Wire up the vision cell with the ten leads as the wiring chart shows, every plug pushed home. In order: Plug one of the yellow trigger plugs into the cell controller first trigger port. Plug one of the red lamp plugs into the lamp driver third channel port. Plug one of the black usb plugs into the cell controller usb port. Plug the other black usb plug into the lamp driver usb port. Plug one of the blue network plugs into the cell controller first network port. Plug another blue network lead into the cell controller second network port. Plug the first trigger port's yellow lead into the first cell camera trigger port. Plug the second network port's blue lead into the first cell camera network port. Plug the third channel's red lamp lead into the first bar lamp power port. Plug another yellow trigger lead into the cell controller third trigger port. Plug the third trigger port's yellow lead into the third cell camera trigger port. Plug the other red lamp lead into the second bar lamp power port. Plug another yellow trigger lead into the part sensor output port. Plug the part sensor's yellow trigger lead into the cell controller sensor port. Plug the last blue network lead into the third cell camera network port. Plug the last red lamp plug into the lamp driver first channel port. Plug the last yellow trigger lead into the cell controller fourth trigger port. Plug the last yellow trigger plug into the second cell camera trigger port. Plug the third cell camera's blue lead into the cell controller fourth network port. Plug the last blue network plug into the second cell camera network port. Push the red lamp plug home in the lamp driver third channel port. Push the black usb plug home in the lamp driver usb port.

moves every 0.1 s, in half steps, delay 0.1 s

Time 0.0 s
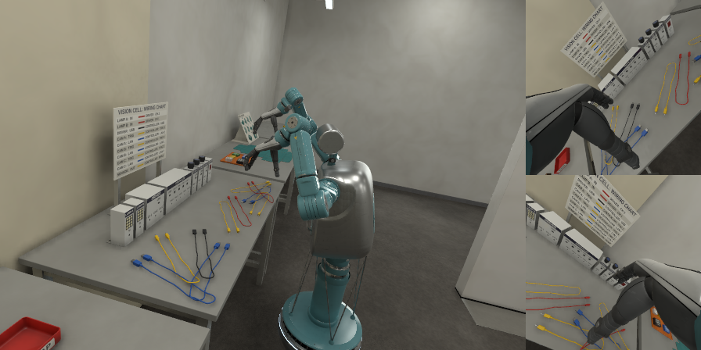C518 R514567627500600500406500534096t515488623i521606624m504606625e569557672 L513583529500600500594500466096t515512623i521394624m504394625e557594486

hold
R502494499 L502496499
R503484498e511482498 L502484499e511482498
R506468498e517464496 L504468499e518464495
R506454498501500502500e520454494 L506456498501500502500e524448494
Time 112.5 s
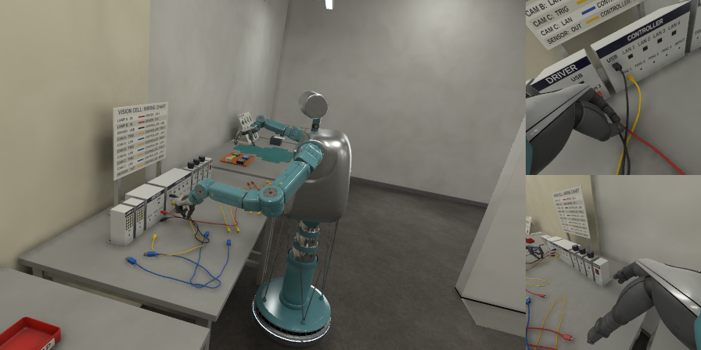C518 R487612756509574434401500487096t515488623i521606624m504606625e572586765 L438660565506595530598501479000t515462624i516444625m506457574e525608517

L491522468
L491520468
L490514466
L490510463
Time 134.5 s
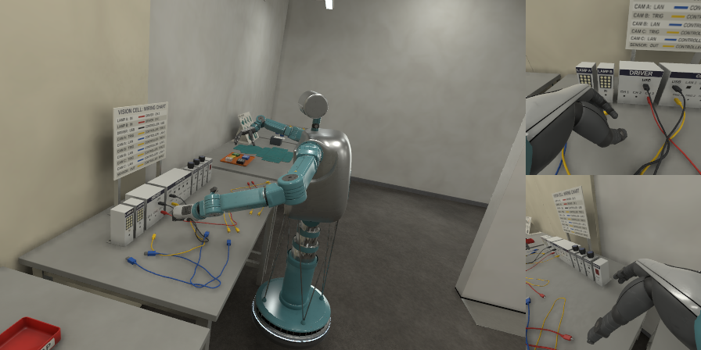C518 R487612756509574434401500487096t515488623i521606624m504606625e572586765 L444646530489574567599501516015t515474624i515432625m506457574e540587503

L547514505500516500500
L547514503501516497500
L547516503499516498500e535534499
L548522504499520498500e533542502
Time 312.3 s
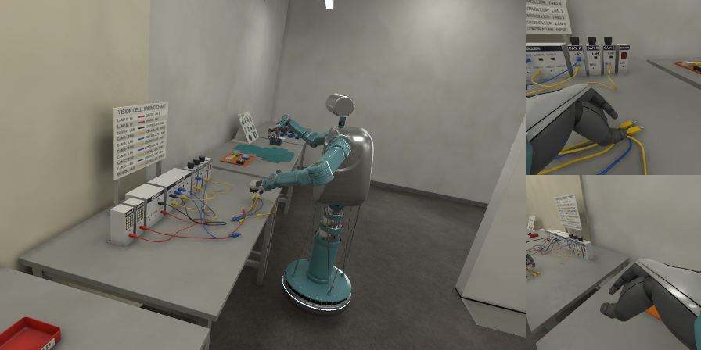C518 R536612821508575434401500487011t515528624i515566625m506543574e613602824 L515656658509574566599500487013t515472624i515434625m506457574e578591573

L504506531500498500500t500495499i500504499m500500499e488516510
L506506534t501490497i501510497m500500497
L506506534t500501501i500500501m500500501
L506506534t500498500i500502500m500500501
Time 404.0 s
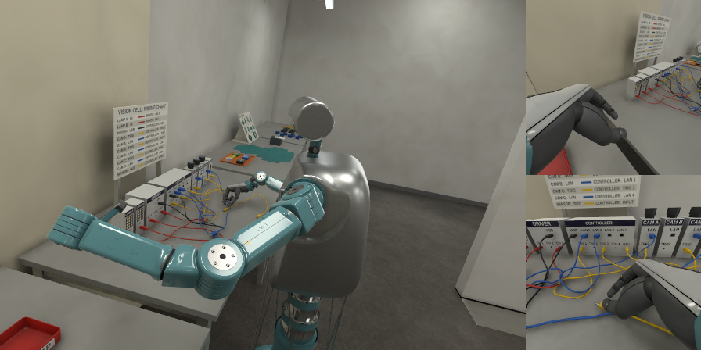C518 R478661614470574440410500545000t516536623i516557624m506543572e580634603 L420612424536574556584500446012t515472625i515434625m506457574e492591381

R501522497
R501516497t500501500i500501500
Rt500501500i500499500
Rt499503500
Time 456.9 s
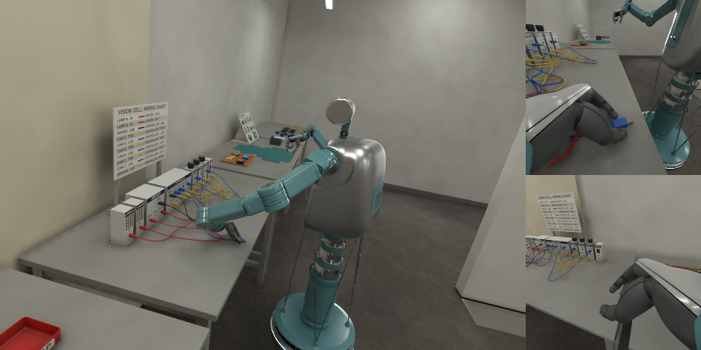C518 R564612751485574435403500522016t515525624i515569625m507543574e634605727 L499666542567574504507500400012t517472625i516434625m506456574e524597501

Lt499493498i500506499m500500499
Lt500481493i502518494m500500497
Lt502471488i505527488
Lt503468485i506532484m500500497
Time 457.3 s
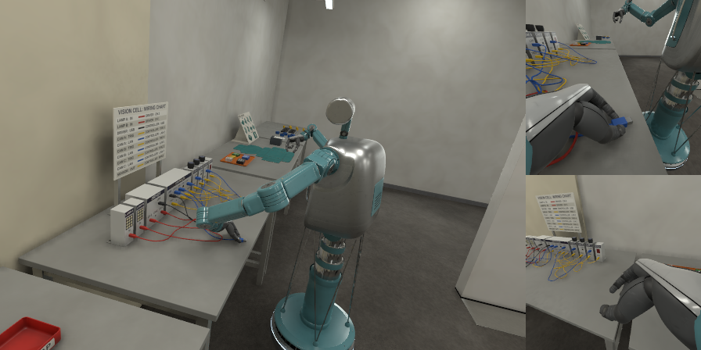C518 R564612751485574435403500522016t515525624i515569625m507543574e634605727 L499666542567574504507500400003t516465623i515439625m506456573e524597501

Lt503472487i506529486m500500497
Lt502479492i504522491m500500497
L501500502t501486496i503515495m500500497
L500500507t501488496i503514495m500500497
L498500516i502514495m500500497
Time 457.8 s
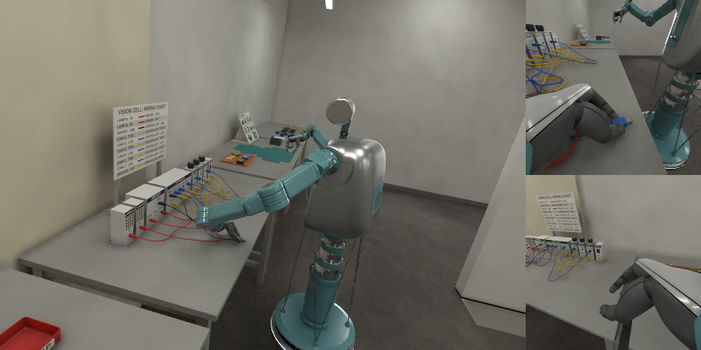C518 R564612751485574435403500522016t515525624i515569625m507543574e634605727 L499666543567574504507500400003t516466624i516439625m507456569e524596501

L498500530t501486495m500500497
L497496543
L496488555m500500497
L495478561
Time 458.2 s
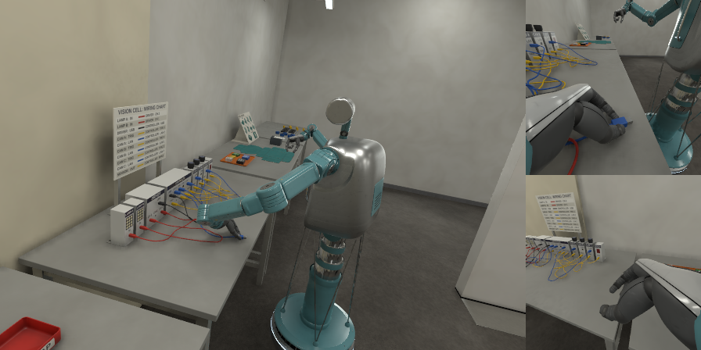C518 R564612751485574435403500522016t515525624i515569625m507543574e634605727 L499666550567574504507500400003t516466624i516439625m507456565e523598502

L497464550
L499452532m500499499
L500454519
L499464513
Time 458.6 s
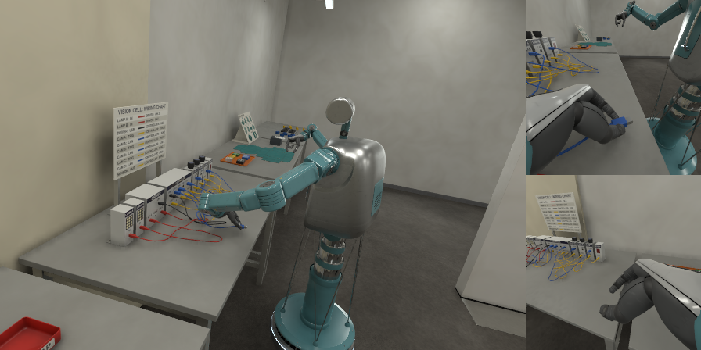C518 R564612751485574435403500522016t515525624i515569625m507543574e634605727 L498658559567575504506499400004t516466624i516439625m507456563e522597502

L498480508
hold
hold
hold
L496486505502494499500
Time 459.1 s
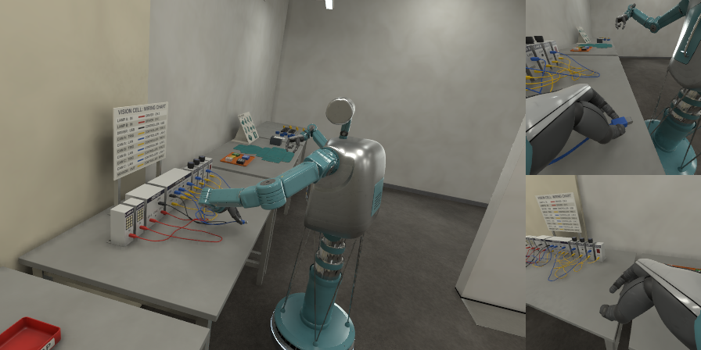C518 R564612751485574435403500522016t515525624i515569625m507543574e634605727 L498654560567574504507500400004t516466624i516439625m507455563e522595502

L493472514502486499500
L488460522500478500500
L482454531500474500500
L473450539500470500500
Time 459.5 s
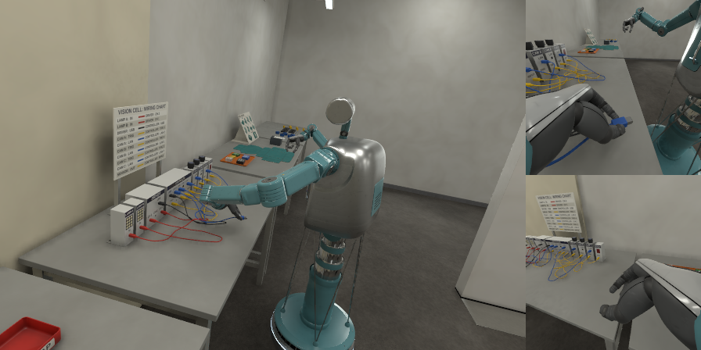C518 R564612751485574435403500522016t515525624i515569625m507543574e634605727 L497649563566574511516500401004t516466624i516439625m507455563e523591500

L466450546500466500500
L456458550500464500500
L452466551500464500500t501483494i503517494
L454476550503468501500t501487495i502514495
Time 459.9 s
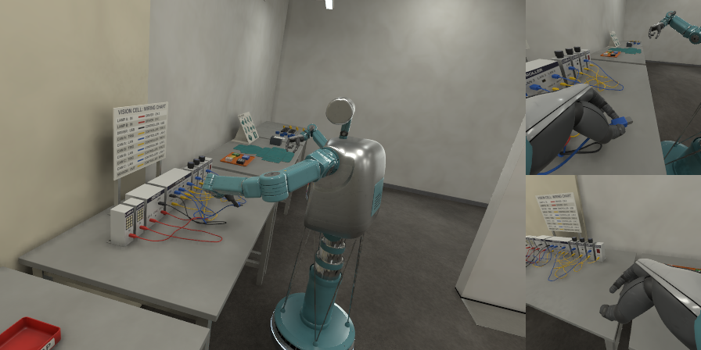C518 R564612751485574435403500522016t515525624i515569625m507543574e634605727 L489639573562574525539499408004t516466624i516439625m507455563e523587499

L456482546501470502500t501483494i503517494
L465488537500476500500t501487495i502514495
L474490526500482500500
L485496514
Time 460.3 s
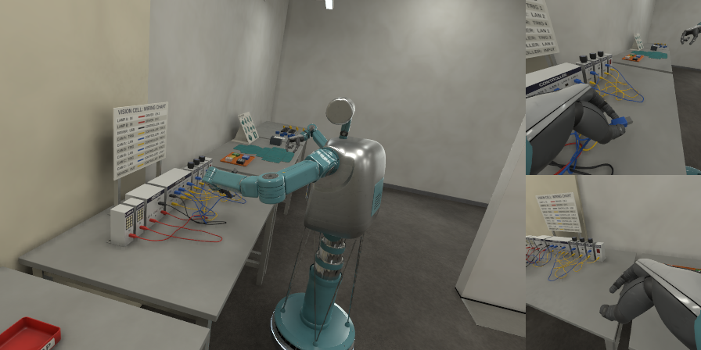C518 R564612751485574435403500522016t515525624i515569625m507543574e634605727 L480635583555574538557500418004t516466624i516439625m507455563e521589501

L494498506501496502500t501486496
hold
hold
hold
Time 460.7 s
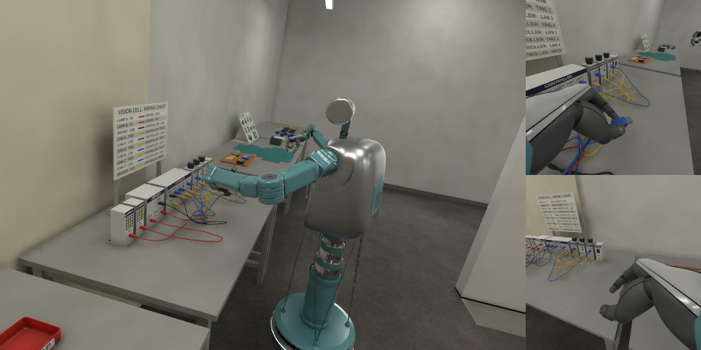C518 R564612751485574435403500522016t515525624i515569625m507543574e634605727 L478634585553574541561500421004t516466624i516439625m507455563e521590501

hold
hold
B502495503
B505486508
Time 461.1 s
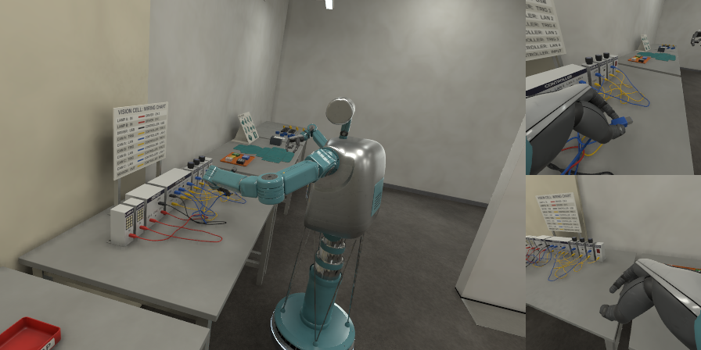C518 R564612751485574435402500522016t515525624i515569625m507543574e634605727 L478634585553574541561500421004t516466624i516439625m507455563e521590501

B508476514
B512467520
L501500502 B515459525
B518452528
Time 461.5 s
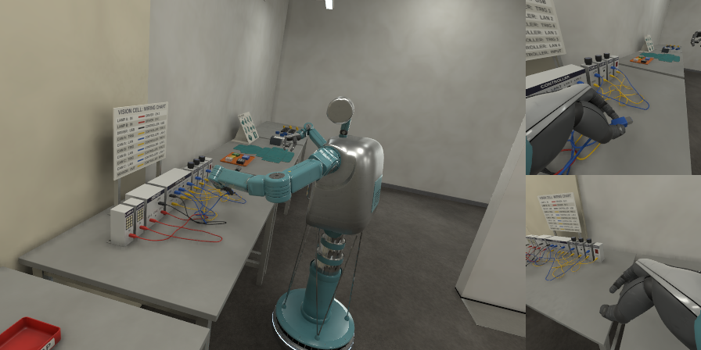C518 R559611761488574434401500517016t515525624i515569625m507543574e631605737 L481634590551574544565500424004t516466624i516439625m507455563e527590507

B520446531
B521442534
B522440536
B523439537
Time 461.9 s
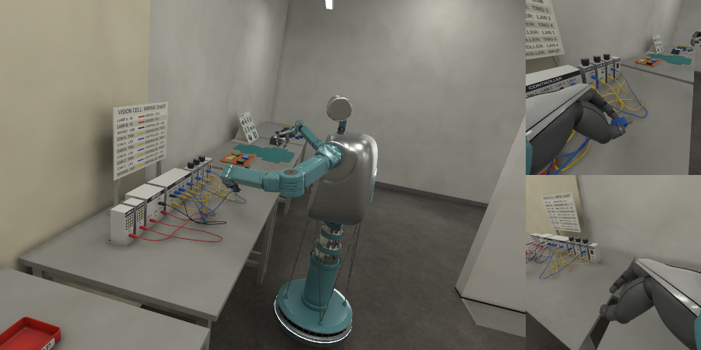C518 R548612780495574433400500507016t515525624i515569625m507543574e622605763 L488634603546574549572500431004t516466624i516439625m507455563e541590524

B523440536
B522442534
B520446532
B518452530
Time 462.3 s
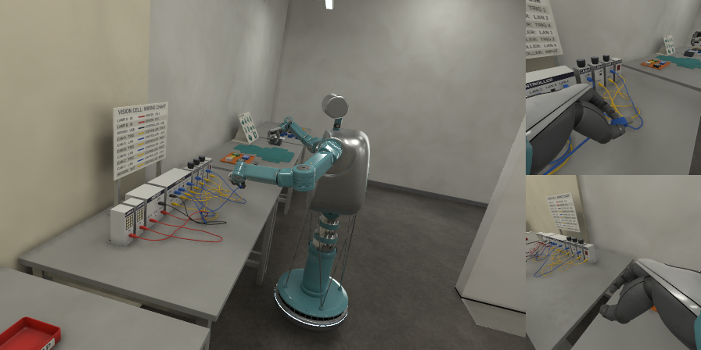C518 R535612797502574433400500497016t515525624i515569625m507543574e609605791 L493634615541574553579500438004t516466624i516439625m507455563e555590544

B516458526
B513466520
B509474515
B505484510
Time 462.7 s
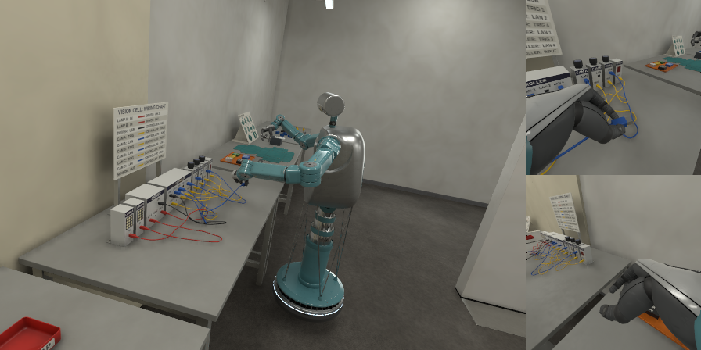C518 R522612811508574433401500489016t515525624i515569625m507543574e597605809 L496634626536574556584500446004t516466624i516439625m507455563e564590559

B502493504
hold
hold
hold
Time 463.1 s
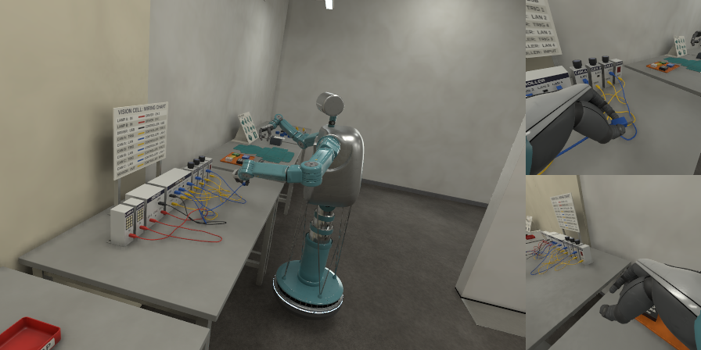C518 R520612812508574434401500487016t515525624i515569625m507543574e594605814 L496634627536574557585500447004t516466624i516439625m507455563e566590563

hold
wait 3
L499500503
L497500509500494500500
L493500522500486500500
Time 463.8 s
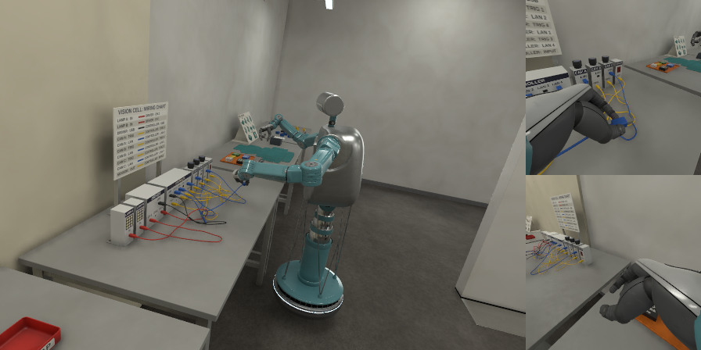C518 R520612812508574434401500487016t515525624i515569625m507543574e595605814 L496634627535574557585500447004t516466624i516439625m507455563e566590563

L489500534500478500500
L485502543500472500500
L482502550500468500500
L480500554500466500500t502485495i503515495
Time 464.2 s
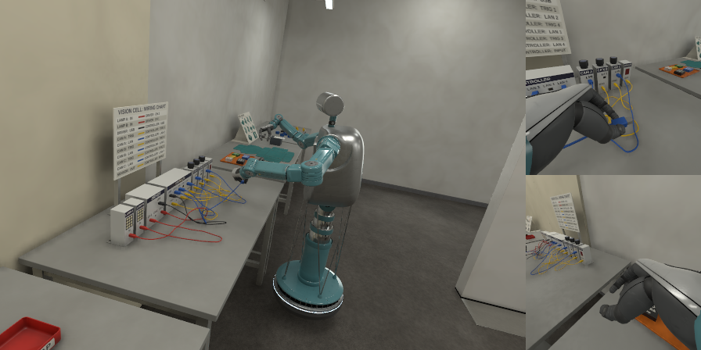C518 R520612812508574434401500487016t515525624i515569625m507543574e595605814 L493634635525574562593500462004t516466624i516439625m507455563e566589563

L476500554500464500500t502481493i503519493
L471500555500462500500t502478491i504522491
L467500552500462500500t503474489i505525489
L464502550500464500500t503471487i505528486
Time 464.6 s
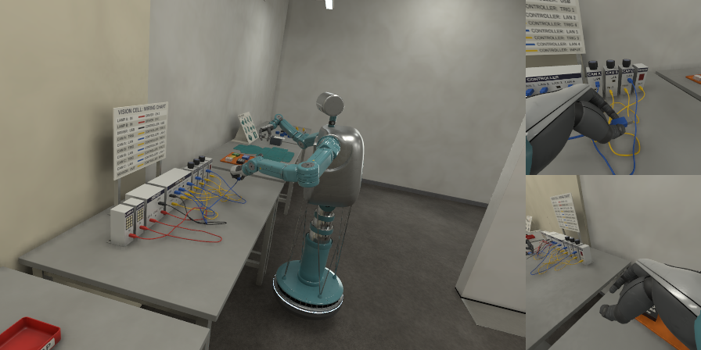C518 R520612812508574434401500487016t515525624i515569625m507543574e595605814 L487635647509574566599499487003t516465624i516440625m507455563e563592564

L461502547501462502500t504469485i507531484
L459502544499462503500
L462502537498466501500i506531484
L468502531500472500500
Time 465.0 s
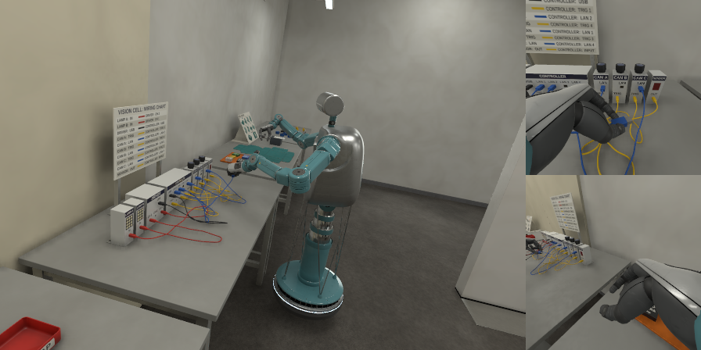C518 R520612812508574434401500487016t515525624i515569625m507543574e595605814 L478635657491574566599500513003t517465623i516440625m507455563e556602572

L477502520500480500500
L484502513500486500500
L492502505t503472487i506528486
Lt502478491i504524490m500500499
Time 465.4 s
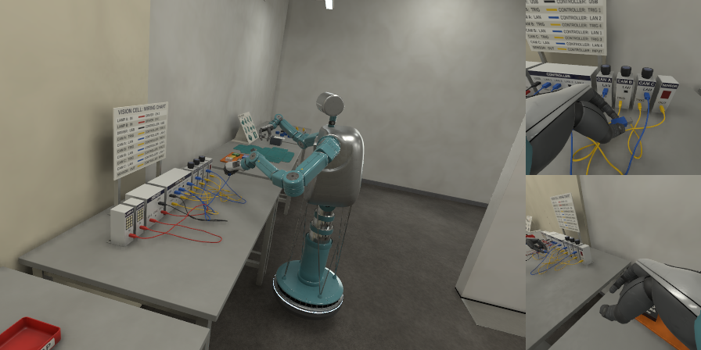C518 R520612812508574434401500487016t515525624i515569625m507543574e595605814 L474635661483574565597500526003t517465623i516440625m507455563e552609579

L500500500t501484494i503517493
Lt501488496i501514495
Lt503488496i499515494
Li501514495
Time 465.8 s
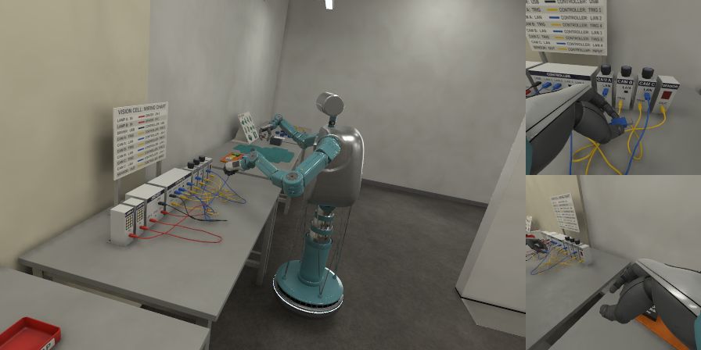C518 R520612812508574434401500487016t515525624i515569625m507543574e595605814 L473635661482574565596500526004t515465624i516439625m507455562e551610579

hold
L501502502
hold
hold
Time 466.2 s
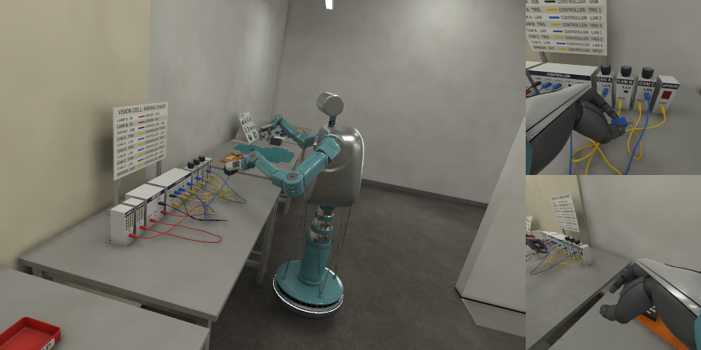C518 R520612812508574434401500487016t515525624i515569625m507543574e595605814 L474635661482574565596500526004t516466624i516439625m507455562e551610579

hold
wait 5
L497502507500492500500
L493502512500484500500
L489502519498478501500t503485495i503516494m500500501
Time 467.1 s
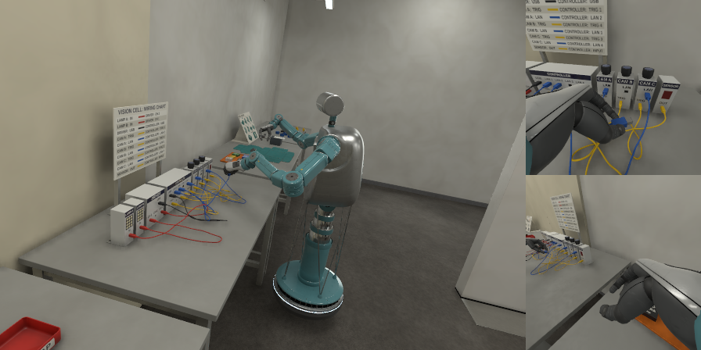C518 R520612812508574434401500487016t515525624i515569625m507543574e595605814 L473636661481574564596500528004t516466624i516439625m507455562e551611580

L485502522498474501500t503482493i503519492
L482502527498470501500t504478491i504522490
L478502529498466501500t504475490i505525489
L475502531498462501500t504472488i505528487
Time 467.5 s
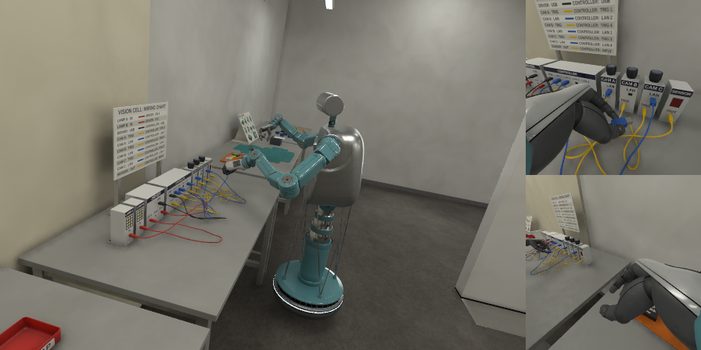C518 R520612812508574434401500487016t515525624i515569625m507543574e595605814 L470636665471574560591500543004t516466624i516439625m507455562e547617589

L474502529500462500500t505469485i507531484e468520576
L472502526498462501500
L471502521498462501500i506531484
L468502516498462501500t505470486
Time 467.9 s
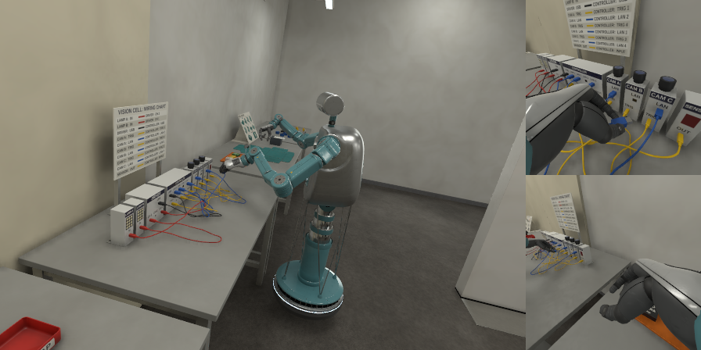C518 R520612812508574434401500487016t515525624i515569625m507543574e595605814 L465637670457575550576501565003t516465623i516439625m507455563e541622604

L465502509498464501500
L464502504498464501500
L467506500498462501500
L467510500498462501500
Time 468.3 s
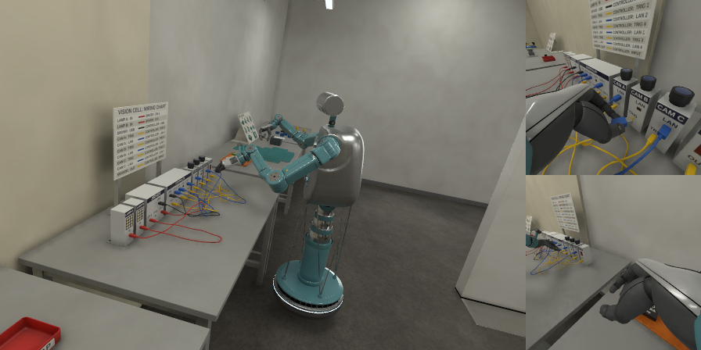C518 R520612812508574434401500487016t515525624i515569625m507543574e595605814 L456637672443575534554502584003t517465623i516439625m507455563e537623619

L466514503498462501500e479480566
L470516505499466498500
L474516505499470498500
L477518505498476501500
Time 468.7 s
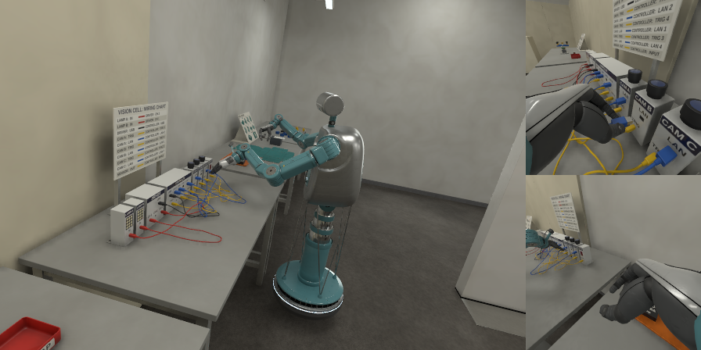C518 R520612812508574434401500487016t515525624i515569625m507543574e595605814 L449640672437575518529502596003t517465623i516439625m507455563e533619633

L478518507498484501500
L480518506500492500500
L483516504t504473488i506529486
Lt503480492i504522490m500499499
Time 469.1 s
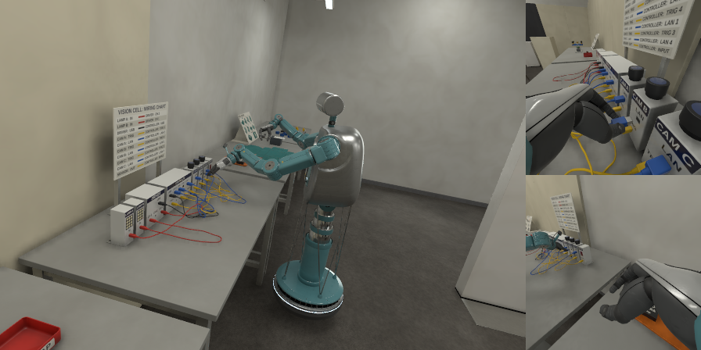C518 R520612812508574434401500487016t515525624i515569625m507543574e595605814 L444644673435575509517503599003t517465624i516439625m507455563e531616643

Lt502487496i503515495
Lt502488496i503514495
L500502500
hold
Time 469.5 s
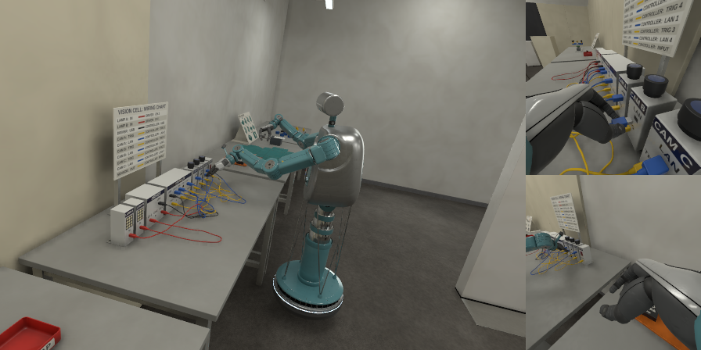C518 R520612812508574434401500487016t515525624i515569625m507543574e595605814 L443645673435575509517503599004t517466624i516439625m507454562e531615644

hold
hold
hold
hold
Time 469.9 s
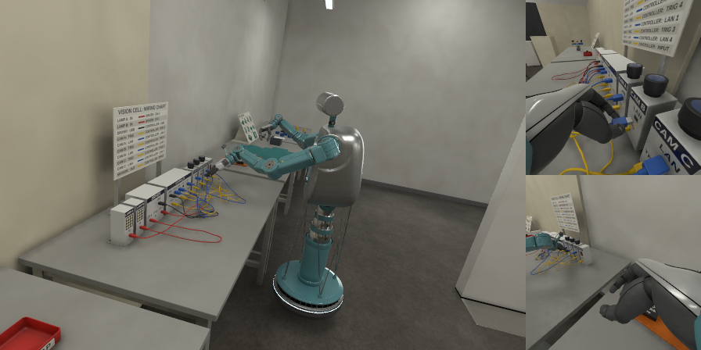C518 R520612812508574434401500487016t515525624i515569625m507543574e595605814 L443645673435575509517503599004t517465624i517439625m507454562e531615644

L498498501
hold
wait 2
L495500503499494498500
L493498504499490498500
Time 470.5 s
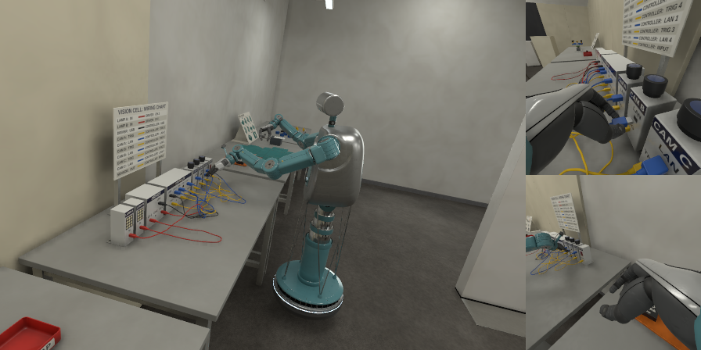C518 R520612812508574434401500487016t515525624i515569625m507543574e595605814 L443645673435575509517503599004t517465624i517439625m507454562e531615644

L493498504499492498500t503486495i501516494m500501501
L494500502t503488496i501515495
L493500500
L492500503
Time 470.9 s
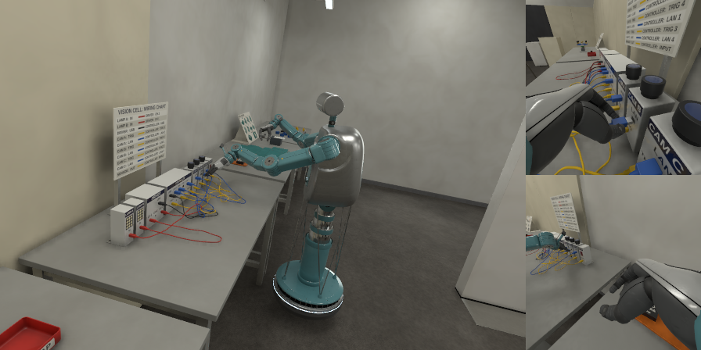C518 R520612812508574434401500487016t515525624i515569625m507543574e595605814 L442645673436576505512503599004t517466624i516439625m507455562e530612649

L492500503
L494500502
hold
L498500501t503484495i503518493
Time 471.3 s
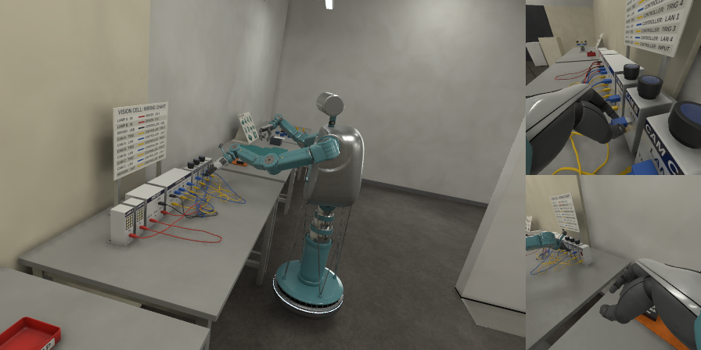C518 R520612812508574434401500487016t515525624i515569625m507543574e595605814 L440645674436576505512503599004t517465624i515439625m507455562e530610650

Lt504481493i504521491
Lt504477491i505525489
Lt504474489i505527487
Lt505471487i506530485
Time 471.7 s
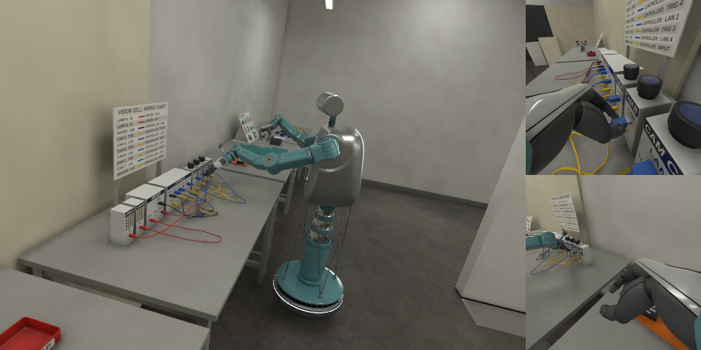C518 R520612812508574434401500487016t515525624i515569625m507543574e595605814 L440645674436576505512503599003t517465624i516439625m507455563e530610650

Lt505470486i506531484
L498500501
L494500502
L492500503
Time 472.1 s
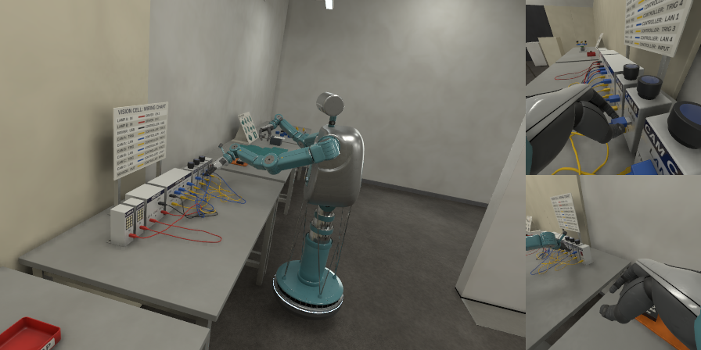C518 R520612812508574434401500487016t515525624i515569625m507543574e595605814 L440645674436576505512503599003t516465624i516439625m507455563e530610650

L491500504
L488500503
L488500503
L486500504
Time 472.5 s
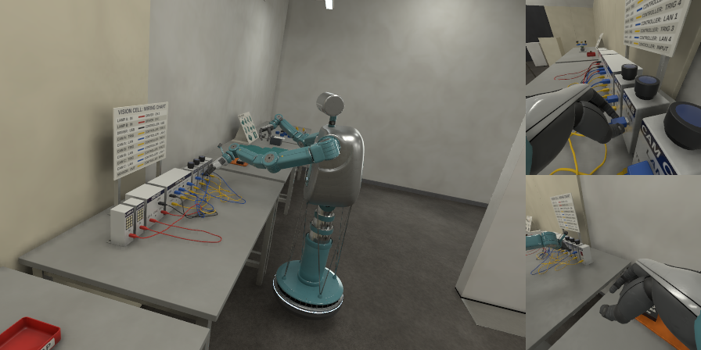C518 R520611812508574434401500487016t515525624i515569625m507543574e595605814 L439645674436576505512503599002t516464623i516439625m507455563e530608652

L486500507
L486500507
L484500505
L484500505e495478511
